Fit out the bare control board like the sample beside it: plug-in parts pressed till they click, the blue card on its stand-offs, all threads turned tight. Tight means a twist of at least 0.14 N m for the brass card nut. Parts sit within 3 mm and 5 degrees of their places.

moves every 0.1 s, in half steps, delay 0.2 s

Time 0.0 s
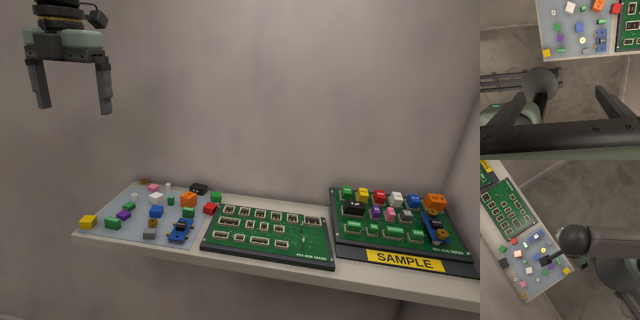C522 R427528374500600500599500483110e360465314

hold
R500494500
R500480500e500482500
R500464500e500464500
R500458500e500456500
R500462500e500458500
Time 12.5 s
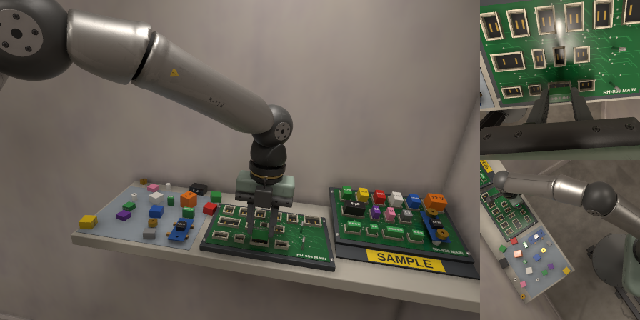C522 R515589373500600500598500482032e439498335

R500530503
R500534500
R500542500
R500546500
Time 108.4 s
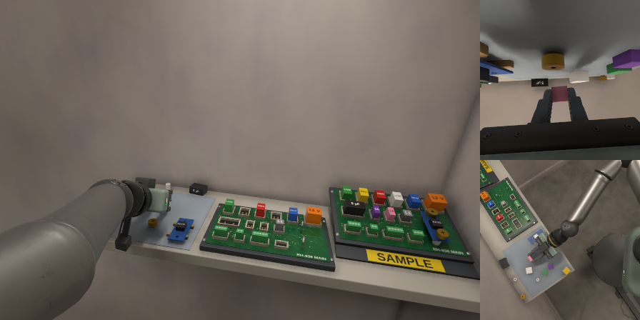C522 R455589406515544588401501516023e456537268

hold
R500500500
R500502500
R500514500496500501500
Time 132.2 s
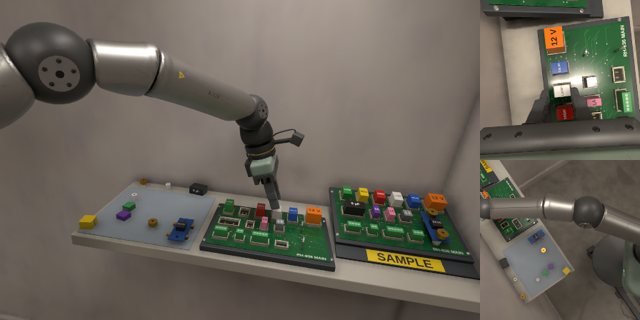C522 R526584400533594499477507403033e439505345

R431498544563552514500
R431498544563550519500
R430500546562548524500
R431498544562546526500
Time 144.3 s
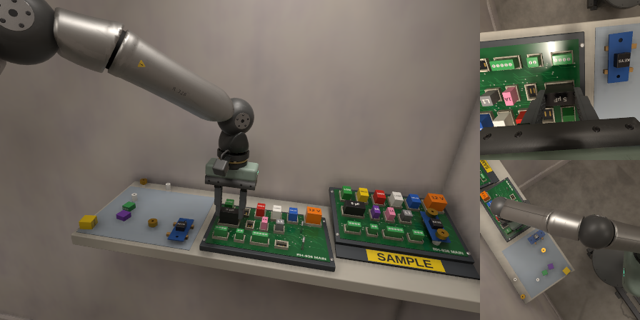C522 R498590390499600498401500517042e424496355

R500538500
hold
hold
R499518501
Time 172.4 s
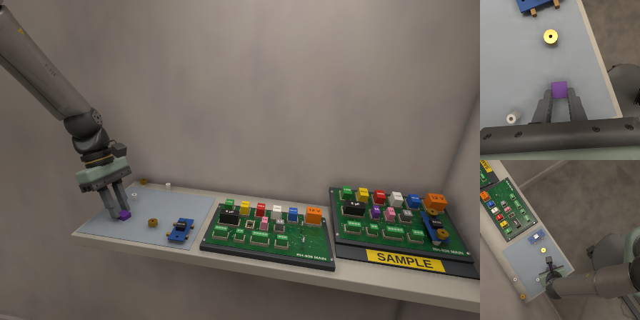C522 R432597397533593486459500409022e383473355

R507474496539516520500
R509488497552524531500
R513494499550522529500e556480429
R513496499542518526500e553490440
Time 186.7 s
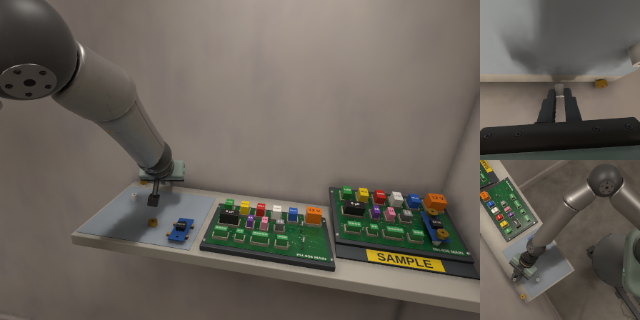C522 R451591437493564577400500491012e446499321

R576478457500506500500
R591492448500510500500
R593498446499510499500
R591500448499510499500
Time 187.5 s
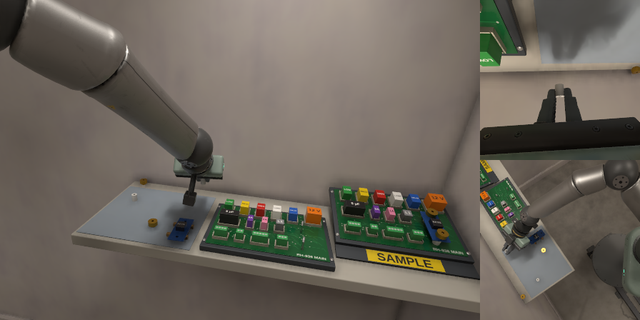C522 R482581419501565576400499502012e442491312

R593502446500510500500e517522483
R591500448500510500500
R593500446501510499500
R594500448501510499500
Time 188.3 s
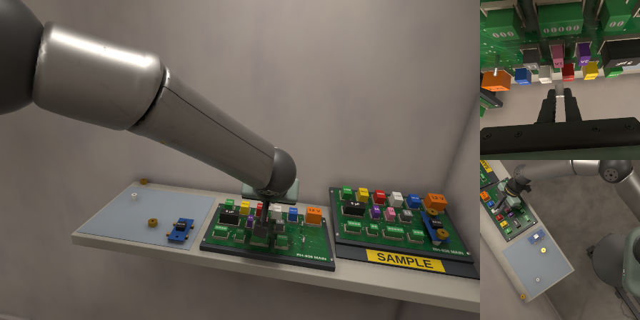C522 R524581396512564575401499516012e450502307

R549508473501506499500
R524506488
hold
hold
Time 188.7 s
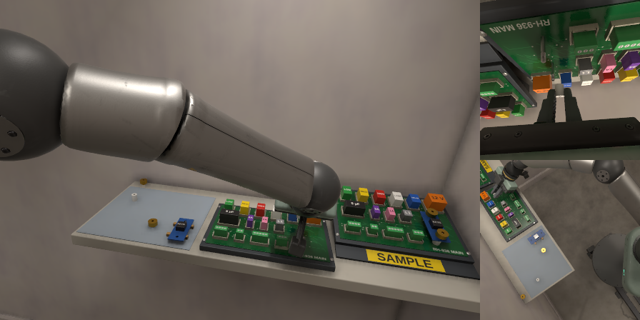C522 R540582386517564575402499522012e454511306

hold
R500506500
R500512500
R500512500
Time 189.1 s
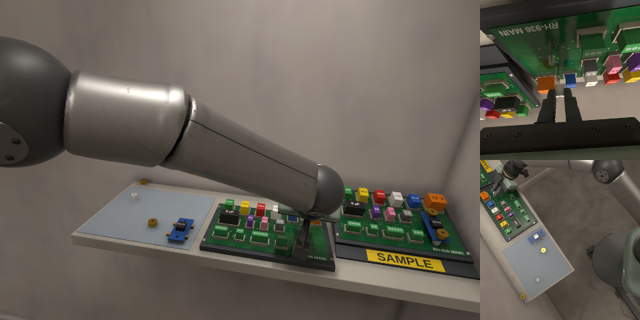C522 R540583386517564575403500523012e454511306

R500510500
R501508501
hold
R500500500
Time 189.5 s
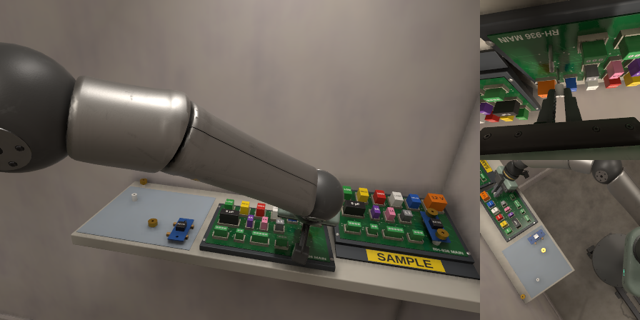C522 R541585386517564575403500523012e455513306

hold
R500502500
R500512500
R499524499
R499530499
R499542499
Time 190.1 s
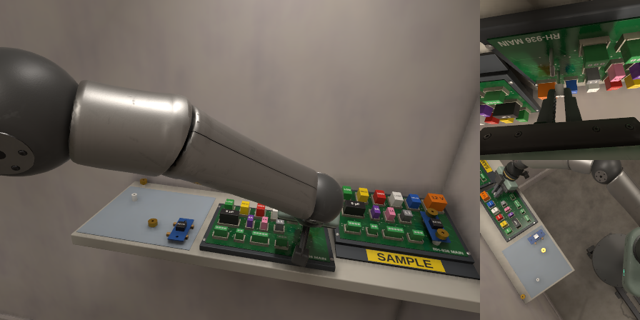C522 R541587386517564575403500523012e455514306

R499544499
hold
hold
R499532499
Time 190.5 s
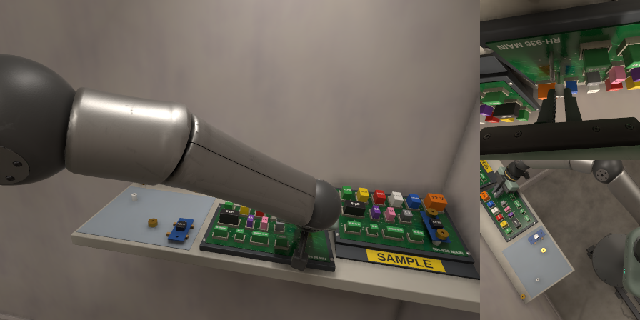C522 R541587386518561577403501523012e456515305

R499520499
R499506499
R499496499
hold
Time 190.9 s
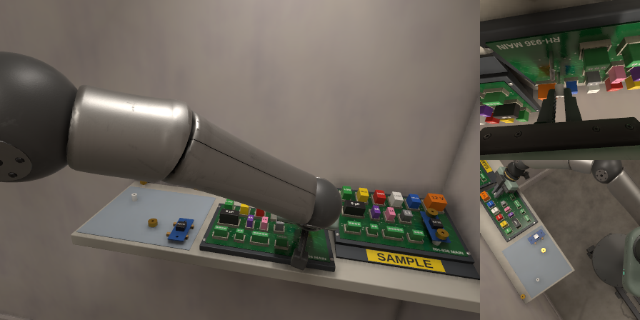C522 R541587386518562576403500523012e456514305

hold
hold
R501510501
R501514501
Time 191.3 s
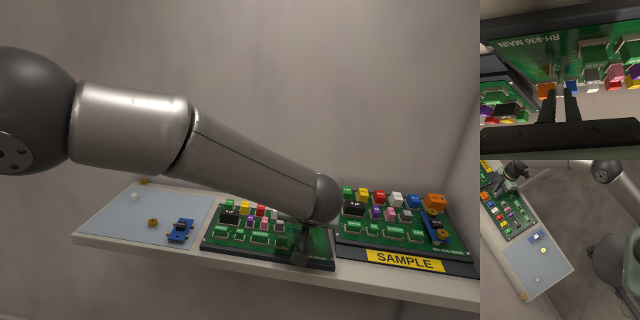C522 R540586386517564575403500523012e455513306

R500510500
R500502500
hold
hold
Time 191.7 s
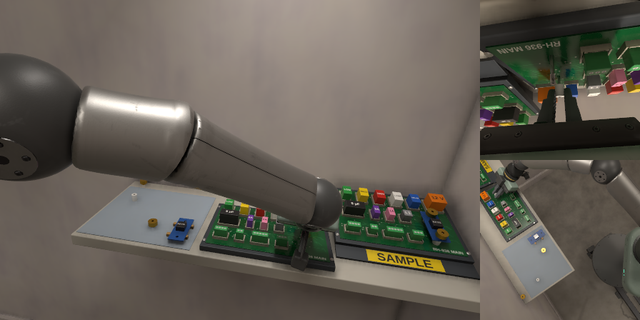C522 R541588386517564575403500523012e456514306

R500516500
R500530500
R500524500
hold
hold
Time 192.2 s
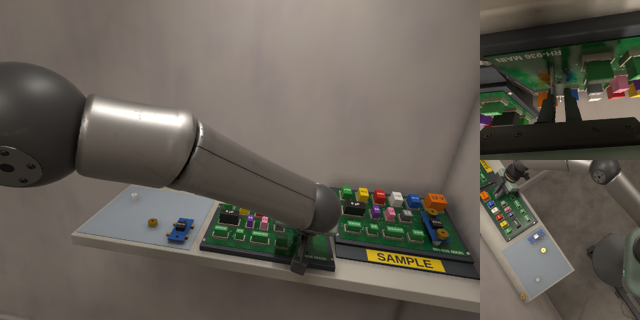C522 R541592386517564575403500523012e456516306

R500504500499500501510
R500504500499500501508
hold
hold
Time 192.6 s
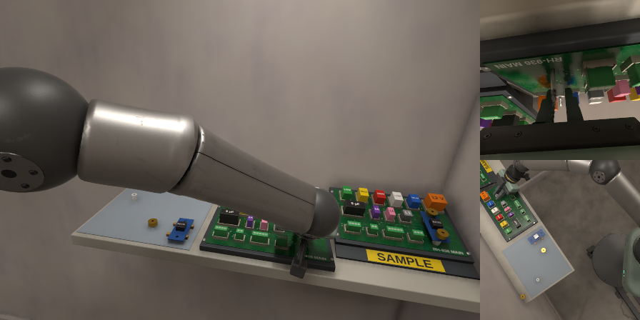C522 R541592386517563575403500523015e457517306

R500488500
R500466500
R491450503499498499500e487468496
R477442505496498499500e480452494
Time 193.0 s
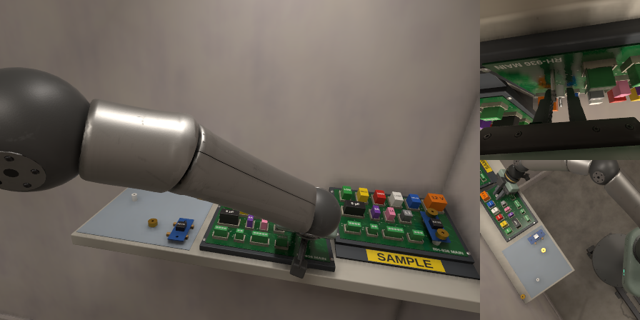C522 R541592386517564575403499523020e456516306

R452452513493494498500
R420476524487490498500
R402496531483488497503
R395500532483486497500
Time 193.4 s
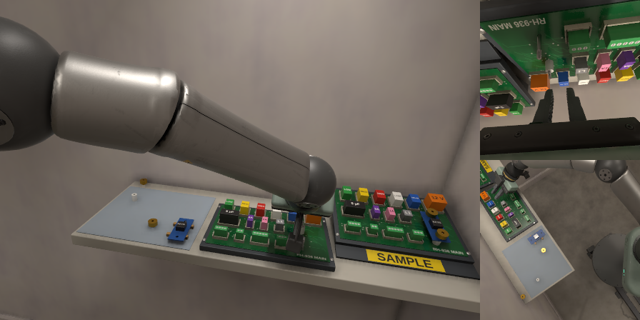C522 R537581387517565574402501521020e452506306

R396502531483484497500
R396502531482484498500
R395500532483486500500
R396500531483486500500
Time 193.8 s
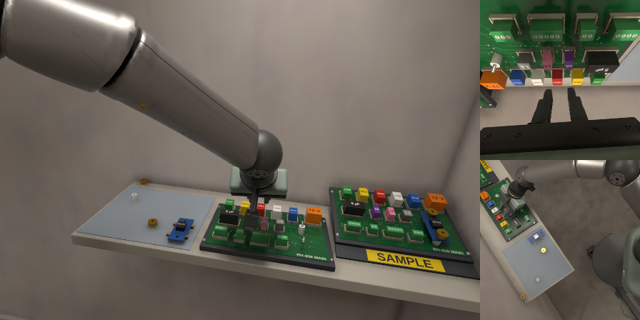C522 R515580393511573567401505511023e442491310

R396502531483484500500
R395502532484484501500
R396500531484484501500
R396500531486482500500
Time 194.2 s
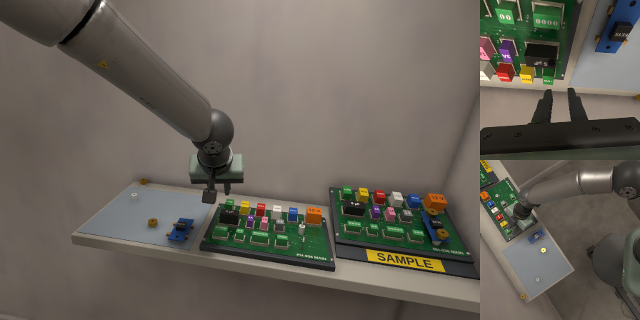C522 R489580401504582557400507497023e431481318

R396500531486484500500e456476529
R396500531484484501500
R395500532486482503500
R395502532486482503500
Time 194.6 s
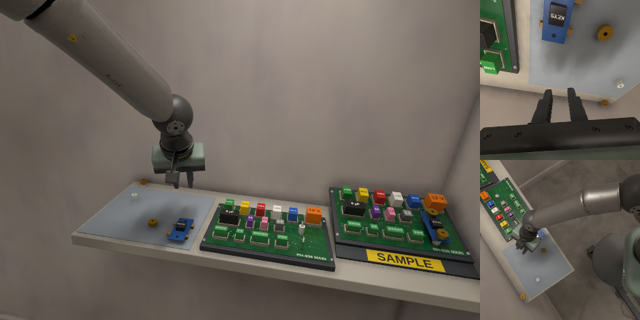C522 R468580407498587548401506486023e420474325

R399506528486484503500
R408514528487484504500
R433524520491488503500
R466530511496494501500
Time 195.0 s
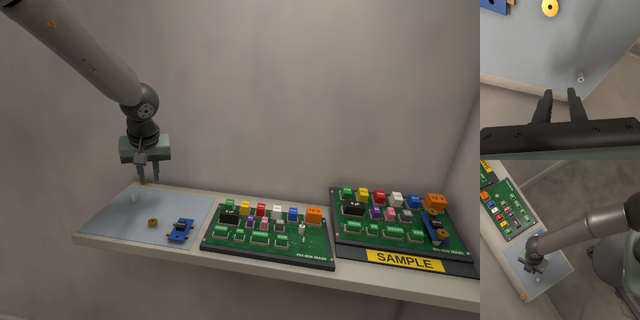C522 R442581415491593536404502471023e410471333

R489526503
hold
hold
hold
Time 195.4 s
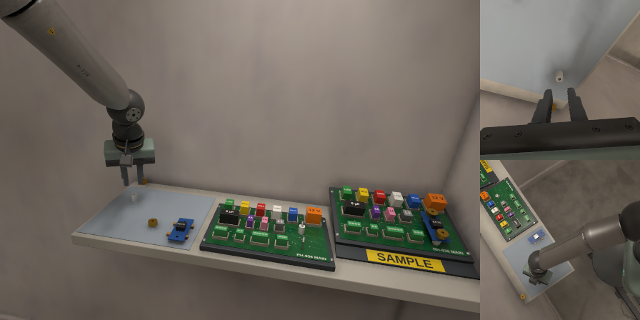C522 R433586418488594532406499465023e409472338

R500500500
R499508501
R499520501
R500530500
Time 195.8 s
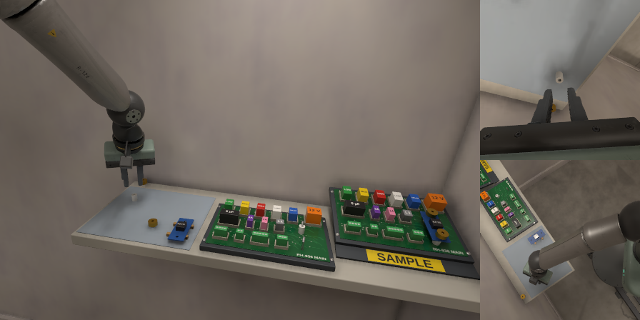C522 R433587418488594532406499465023e409472338

R500534500
R500532500
R500526500
R499516499
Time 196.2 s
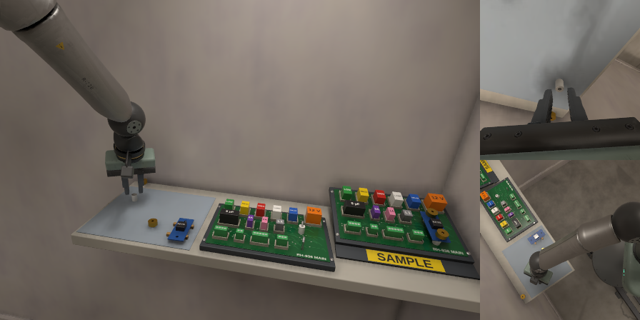C522 R433593418488594532406499465023e411475340

R499506499
R500502500
R501500501500500500477
hold
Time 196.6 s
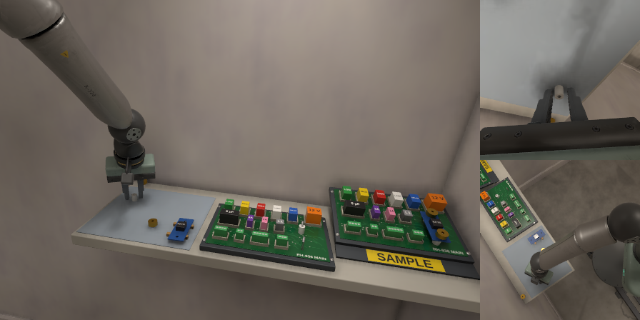C522 R432596418488594532406499465023e413477342

hold
hold
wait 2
R500478500
R503454497
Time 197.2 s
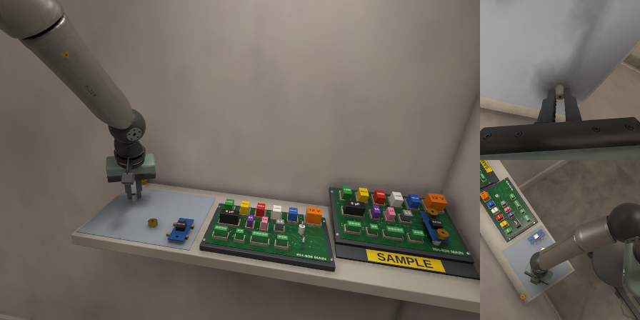C522 R433596418488594532406499465012e413477342

R516438490500502500500
R537440484500506500500e491478467
R567462471500510500500e510492470
R594486459497514500500e526504475
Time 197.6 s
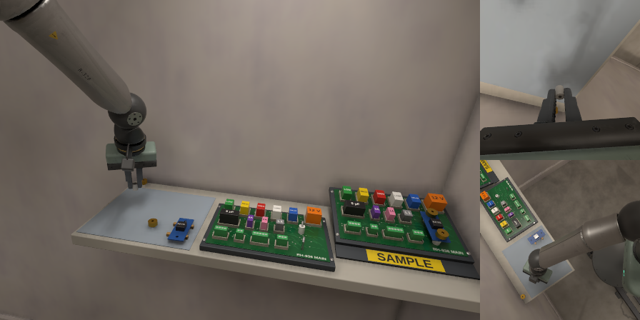C522 R435586417488594532406500467012e410473338

R605500454497516500500e534512481
R607500452500516500500
R605500451500516500500
R607500452499518499500
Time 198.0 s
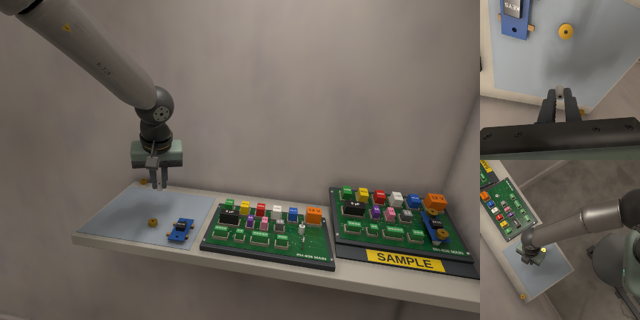C522 R453583409491594532403499476012e414473333

R605500454499518499500
R607502452500516500500
R607502452500516500500
R607500452501516499500
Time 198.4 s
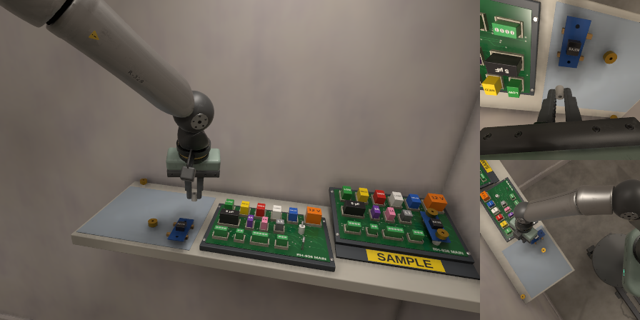C522 R479583397496595532401499490012e422477329

R603500454501516499500
R604500452500516500500e547542482
R607500452500516500500
R607500452501518499500
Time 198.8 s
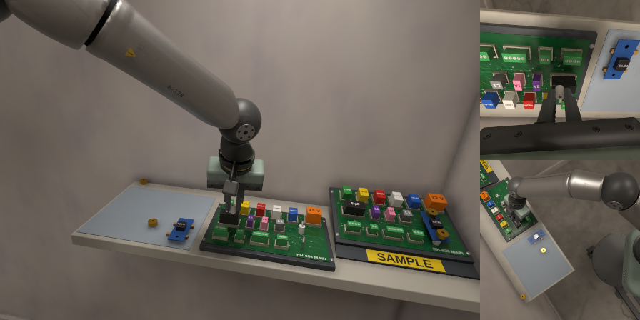C522 R503583386500594533400499502012e432485327

R605500454501518499500
R601502455501516499500
R586504462501512499500
R561506471501510499500
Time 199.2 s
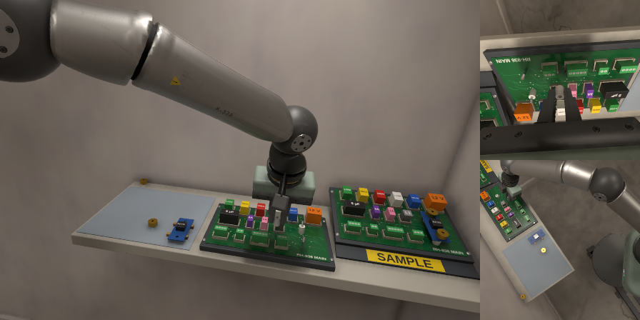C522 R524582377504594533401499514012e443497324

R531504486
hold
hold
hold
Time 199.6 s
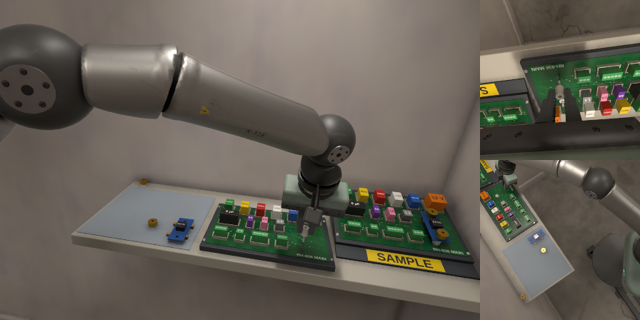C522 R538584370506594534402499521012e450508323

R500506500
R500512500
R500514500
R500510500
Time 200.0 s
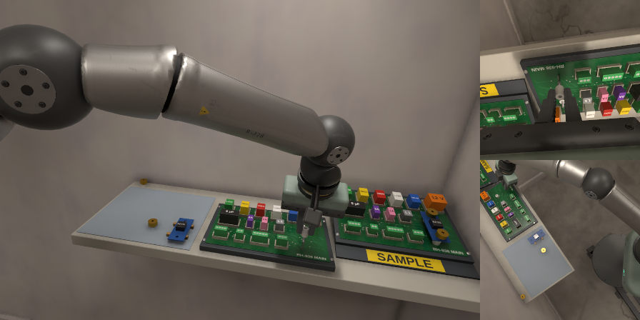C522 R538584370507594534402499521012e450508323

R500506500
hold
hold
hold
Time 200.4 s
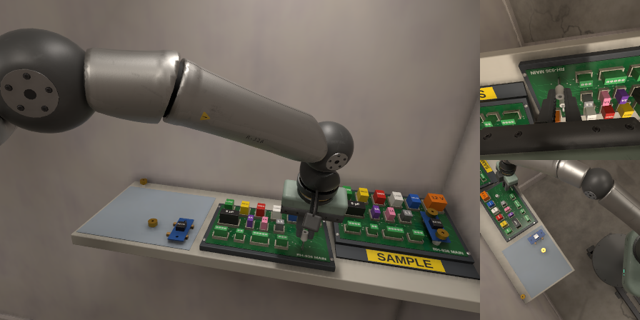C522 R538586370507594534402499521012e451509323

R500514500
R500526500
R500530500499500501500
R500528500
R500518500
